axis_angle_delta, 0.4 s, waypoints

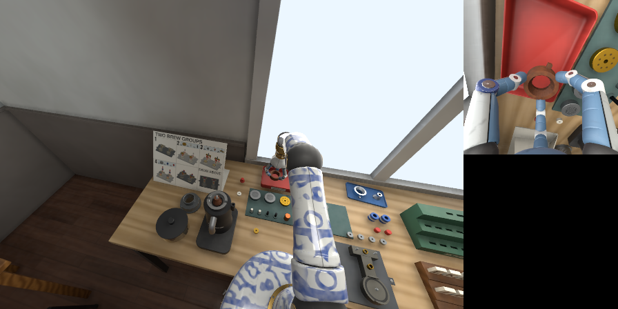R 657 68 80, 0 0 -100, -97 22 0, 54, tips 0 -34 146, 31 18 146, -30 18 146. Base. Camera 19 170 844, 68 16 -72, 23 -97 0

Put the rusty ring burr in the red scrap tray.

position: 1.1 0.0 -2.2; rotation: 0.00 0.00 -1.00 7.2; gripper: 3.9; thumb: 0.0 1.7 -0.6; index: -2.0 -1.2 -0.8; middle: 2.1 -1.3 -0.9
base: 0.0 0.0 0.0
